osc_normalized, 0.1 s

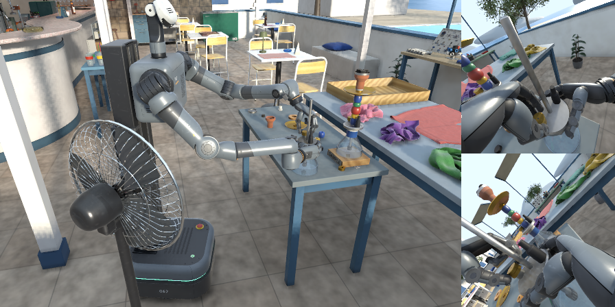R 698 29 846, -6 99 -9, 99 5 -11, 80, tips 16 -5 124, 28 99 124, 6 84 124, -16 87 121. L 692 64 891, -7 -25 -96, -96 28 0, 25, tips 18 -24 124, 25 -65 124, 6 -68 124, -13 -40 63. Base. Camera 457 -1365 1492, -7 89 -45, 100 8 -1

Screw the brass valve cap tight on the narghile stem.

[0.000, 0.000, 0.000, 0.000, 0.000, 0.000, -0.36, 0.000, 0.000, 0.000, 0.000, 0.000, 0.000, 0.000, 0.000, 0.000, 0.000, 0.000, 0.000, 0.000, 0.000, 0.000, 0.000, 0.000, 0.000, 0.38, -0.003, 0.006, -0.003, 0.000, 0.000, 0.000, 0.000, 0.000, 0.000, 0.000, 0.000, 0.000, 0.000, 0.000, 0.000]
